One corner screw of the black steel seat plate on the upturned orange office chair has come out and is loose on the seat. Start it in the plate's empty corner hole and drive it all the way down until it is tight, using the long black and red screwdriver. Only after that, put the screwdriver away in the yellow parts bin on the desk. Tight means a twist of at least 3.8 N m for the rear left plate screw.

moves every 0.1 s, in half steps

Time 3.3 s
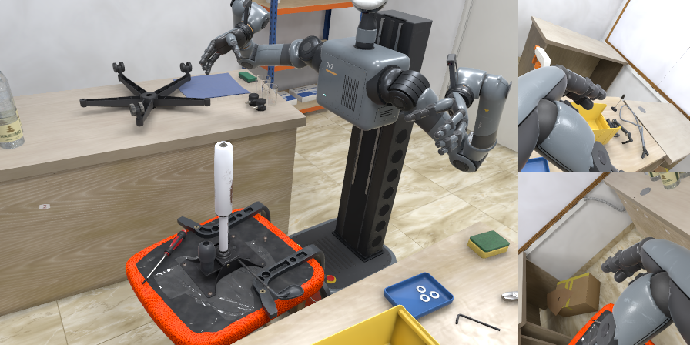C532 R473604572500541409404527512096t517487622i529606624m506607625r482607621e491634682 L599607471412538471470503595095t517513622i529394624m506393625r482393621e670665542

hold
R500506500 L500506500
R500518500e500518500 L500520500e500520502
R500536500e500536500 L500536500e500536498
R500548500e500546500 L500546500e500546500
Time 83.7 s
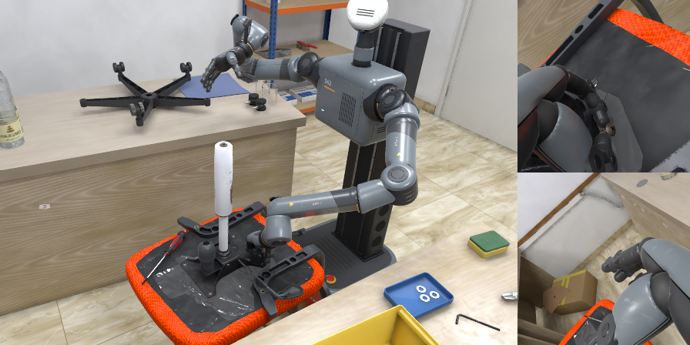C532 R473619572500541409404527512096t517487622i529606624m506607625r482607621e491649682 L509743502500600500554500416000t518464607i525443609m506456575r487460567e599658485

Lt499497500i499505500
Li499505500
Lt500497500
Lt500500499i500502498m500500499
Lt501498498i500503497m500500497r500500497
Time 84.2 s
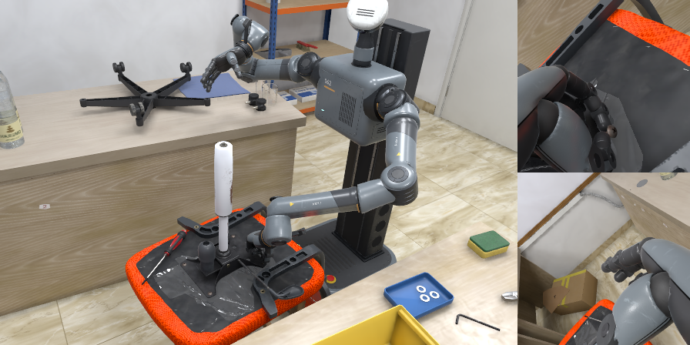C532 R473619572500541409404527512096t517487622i529606624m506607625r482607621e491649682 L509743502500600500554500416000t517463607i524447610m506456575r487460567e599658485

hold
Lt501496499i500504498m500500497r500500497
Lm500500497r500500497
hold
Lt500497499m500500497r500500497
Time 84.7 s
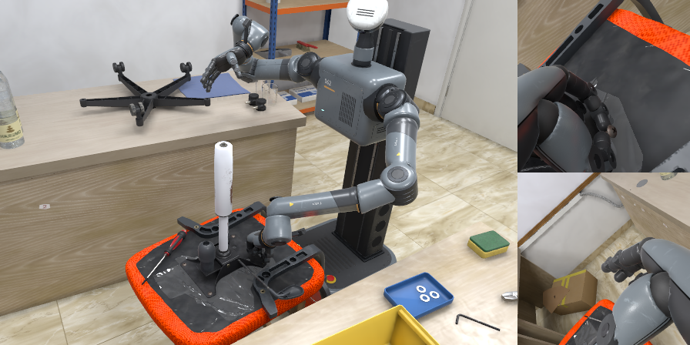C532 R473619572500541409404527512096t517487622i529606624m506607625r482607621e491649682 L509743502500600500554500416000t518463607i524447609m506456570r487460562e599658485

hold
Lm500500497r500499497
hold
Lm500500497
L500498500
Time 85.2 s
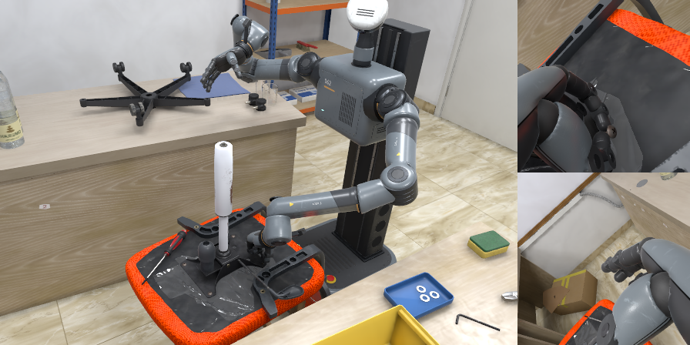C532 R473619572500541409404527512096t517487622i529606624m506607625r482607621e491649682 L509743502500600500554500416000t517463607i524447609m506456566r487459558e599658485

L502496502
L502494502r500499500
L504492502t501498500i500502499m500500501
Lm500500502r500500502
Lm500500503
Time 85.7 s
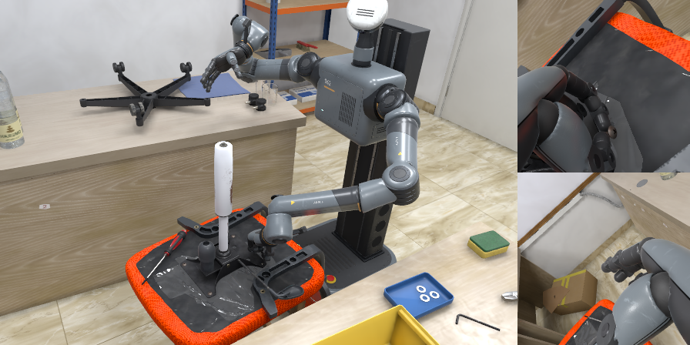C532 R473619572500541409404527512096t517487622i529606624m506607625r482607621e491649682 L509742503500600500554500416000t517463607i524447609m506456566r487458559e600657485

hold
hold
L495500505500486500500
L493498507500472500500
L493498509500466500500
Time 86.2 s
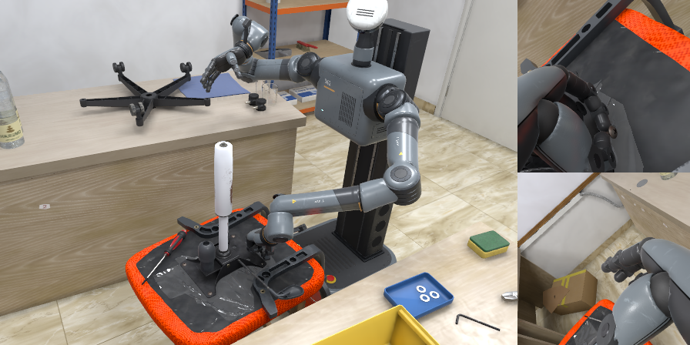C532 R472619572500541409404527512096t517487622i529606623m506607625r482607621e491649682 L508742504500600500562500421000t517463607i524447609m506456568r487458560e601656485

L491498509500466502500
L491500511500466502500
L491500509500466502500
L493500509500466500500
L493500509500470500500
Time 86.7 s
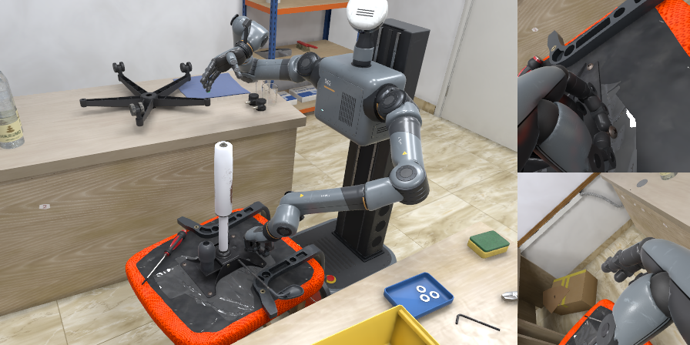C532 R473619572500541409404527512096t517487622i529606624m506607625r482607621e491649682 L506741506500600500583500445000t517463608i524447609m506456568r487458560e605655484

L493500509500476502500e504504500
L493502507500482502500e502502500
L493504505
L494504503
L498504502
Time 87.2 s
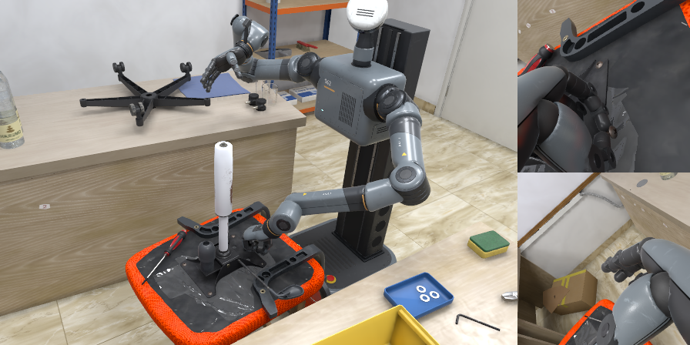C532 R473619572500541409404527512096t517487622i529606624m506607625r482607621e491649682 L504742508500600500590500456000t517463608i524447609m506456568r487458560e605656484

hold
hold
hold
Lt501496498i499505497m500500501r500500501
L500502500t501495498
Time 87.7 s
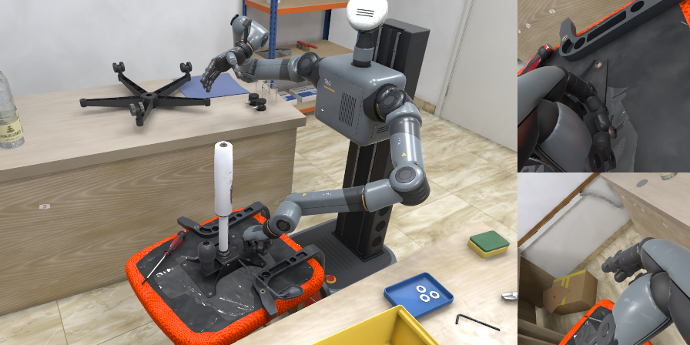C532 R473619572500541409404527512096t517487622i529606624m506607625r482607621e491649682 L504742508500600500590500456000t517463607i524447609m506456569r487459561e605656484

Lt501498499i500502499m500500499r500501500
Lt500501500i500499500m500500499r500500499
Lt500502500i500498500
Lt500503500i500497500
Lt500504500i500495500m500500501r500500501
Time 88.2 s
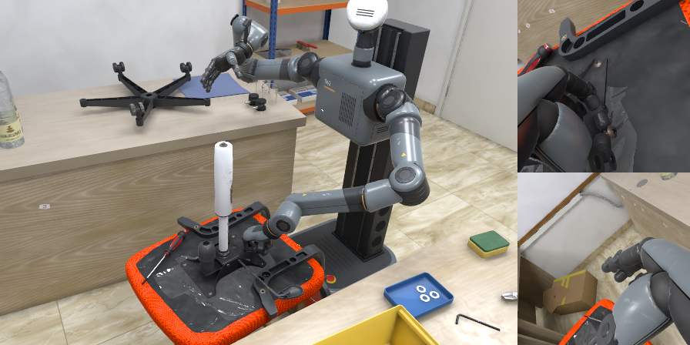C532 R473619572500541409404527512096t517487622i529606624m506607625r482607621e491649682 L504743508500600500590500456000t517465607i525445609m506456568r487459560e605657484

Lt500506500i501493500m500500504r500501503
Lt500503500i501494500m500500505r500501505
Lt500502500i500494500m500500505r500501505
hold
L500498500t500502500m500500502
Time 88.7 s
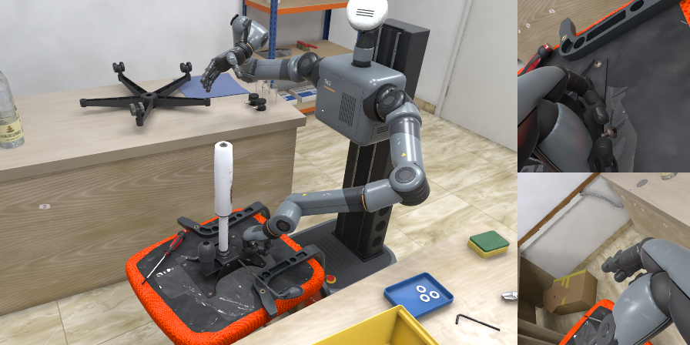C532 R472619572500541409404527512096t517487622i529606624m506607625r482607621e491649682 L504743508500600500590500456005t517469607i525437609m506456574r487460566e605657484

L500494500r500500501
L500490500
L500478500
L500470500
L500478500
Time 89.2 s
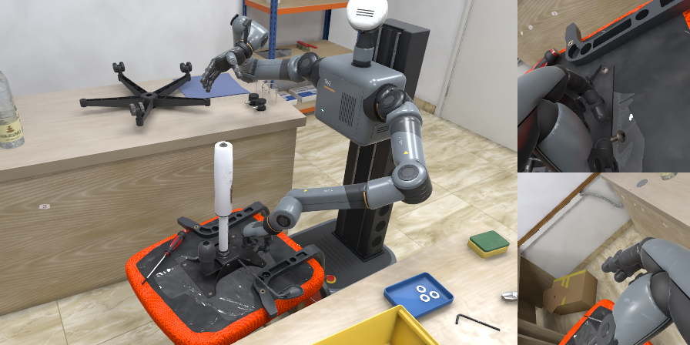C532 R473619572500541409404527512096t517487622i529606624m506607625r482607621e491649682 L504738508500600500590500456007t517470607i525437609m506456575r487460567e606654483

hold
hold
hold
L505500505489502509500
L511498509478504520500t500501500i500499500
L514496514473508525500
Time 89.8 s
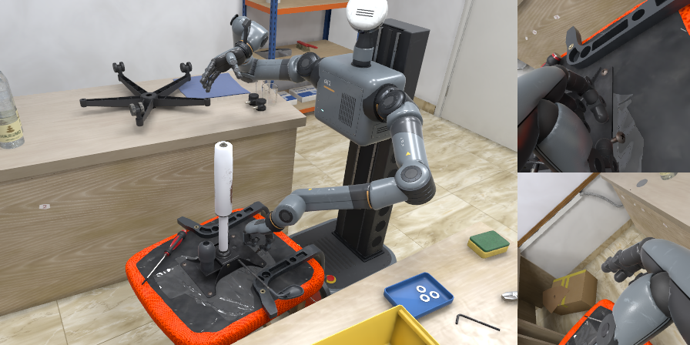C532 R472620572500541409404527512096t517487622i529606624m506607625r482607621e491649682 L505737508493599492589502455007t517471607i525437609m506456575r487460567e610656484

L516498516473508525500
L514498516473508525500
L512500516473508525500t500501500
L511502513473506525500
L511502511473506525500
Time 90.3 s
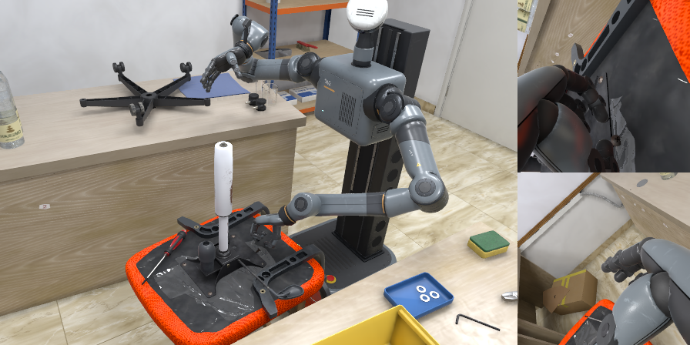C532 R472619572500541409404527512096t517487622i529606624m506607625r482607621e491649682 L507736511470590469585510448009t517472607i526436609m506456575r487460567e623668490

L509506509473506525500
L505510509475504527500
L501514506475502527500
L502516504475502527500
L502514502477504527500
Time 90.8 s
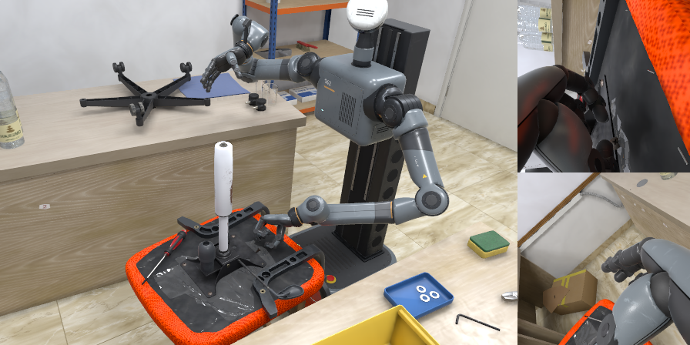C532 R473619572500541409404527512096t517487622i529606624m506607625r482607621e491649682 L508738512450571450580516442009t517472607i526436609m506456575r487460567e635685507

L500514502477502525500
L498514500479502522500
L498514500484502516500
L500510500491500509500
L500504500496500504500
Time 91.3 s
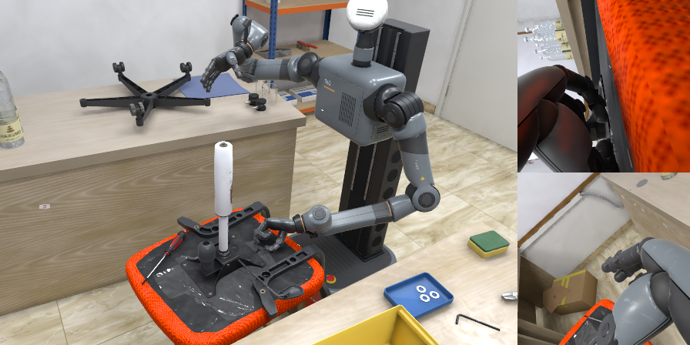C532 R473619572500541409404527512096t517487622i529606624m506607625r482607621e491649682 L507740511438552441576520438009t517472607i526436609m506456575r487460567e639699534

hold
hold
L504496500
L508494501
L510494497
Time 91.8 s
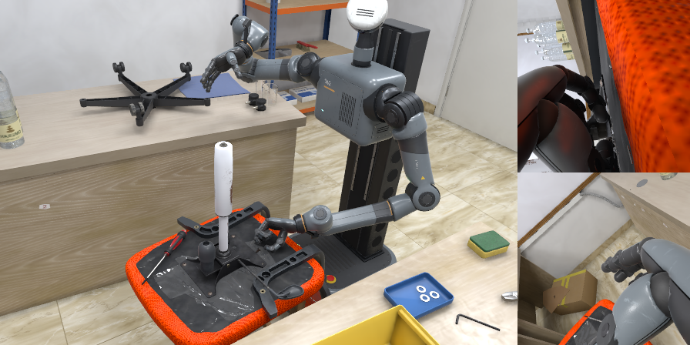C532 R472619572500541409404527512096t517487622i529606623m506607625r482607621e491649682 L508740511438552441576519438009t517472607i526436609m506456575r487460567e640699535

L509496493
L507498495
hold
hold
hold
L496500498t500495500i499505500
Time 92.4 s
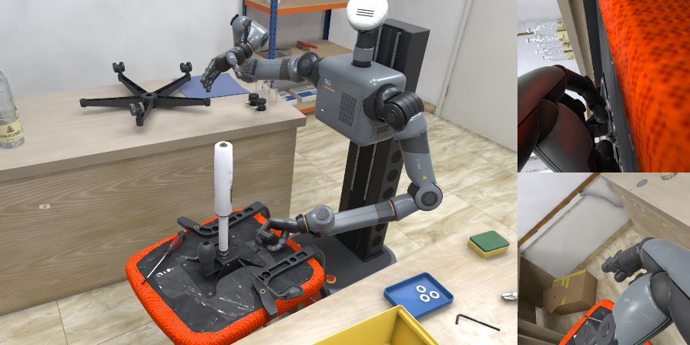C532 R473619572500541409404527512096t517487622i529606624m506607625r482607621e491649682 L510739510438552441576519438009t517472607i526436609m506456575r487460567e641699534

L495502495
L495504495i499505500
L496504498i499505500
L496502498t500499500
L496500496t500498500
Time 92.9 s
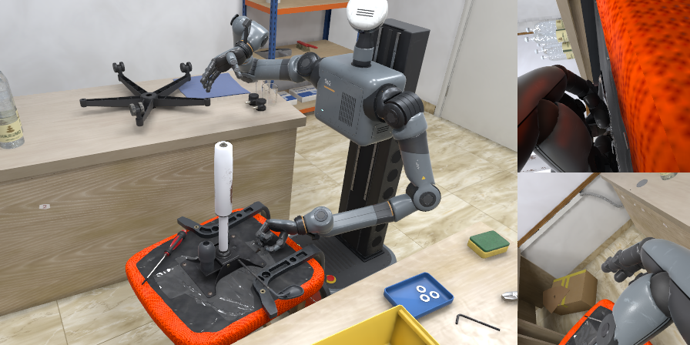C532 R473619572500541409404527512096t517487622i529606624m506607625r482607621e491649682 L508740509438552441576519438000t517467607i525444609m506456575r487460567e640699534

L496500496t500497500
L496500496t500501500
Lt501497499i500504498m500500499r500500499
Lt500498500i500501500m500500501r500500501
Lt501497499i500502499m500501500r500500499
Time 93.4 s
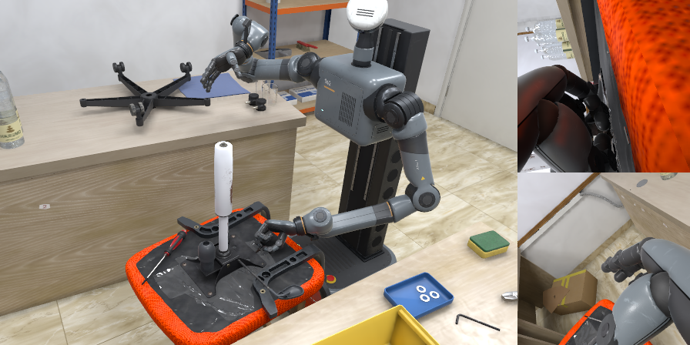C532 R473619572500541409404527512096t517487622i529606624m506607625r482607621e491649682 L508740508438552441576519438000t518464607i525447608m506456574r487460566e639699533

Lt500499501i500498501m500500501r500500501
L500500500
L498500498
hold
L498500498
hold
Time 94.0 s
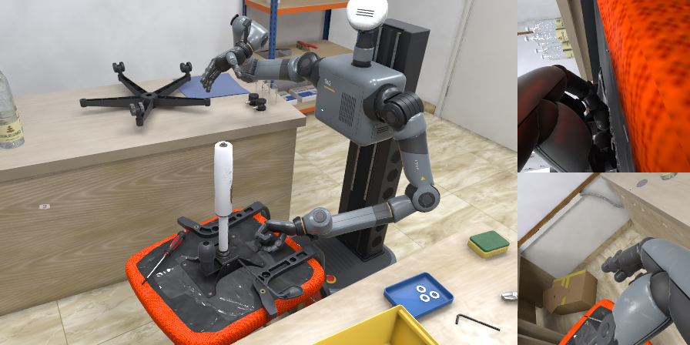C532 R473619572500541409404527512096t517487622i529606624m506607625r482607621e491649682 L507740508438552441576519438000t518463608i525445609m506456575r487460567e639699533

hold
hold
hold
L498500498
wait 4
L498498500
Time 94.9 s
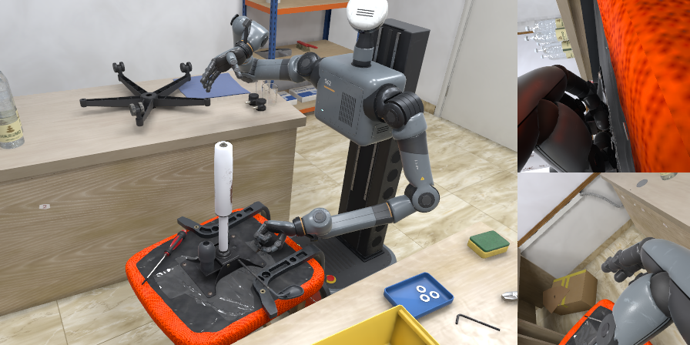C532 R473619572500541409404527512096t517487622i529606624m506607625r482607621e491649682 L507740508438552441576519438000t518463608i525445609m506456575r487460567e638699533

L496498498
hold
hold
hold
L498502498
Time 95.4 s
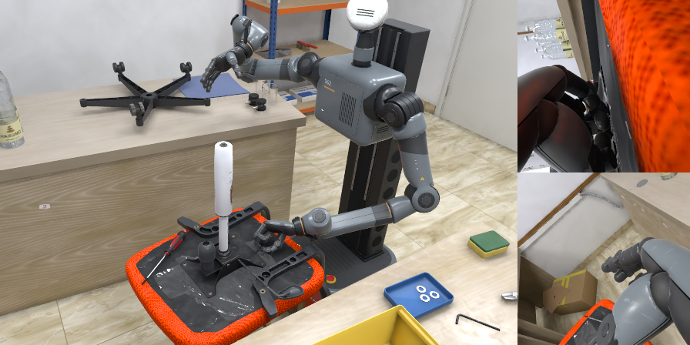C532 R473619572500541409404527512096t517487622i529606624m506607625r482607621e491649682 L507740507438552441576519438000t518463608i525445608m506456575r487460567e638699532

L496502498
L496500498i500499501
hold
Lt499499499i500498501
L498502498i500498502
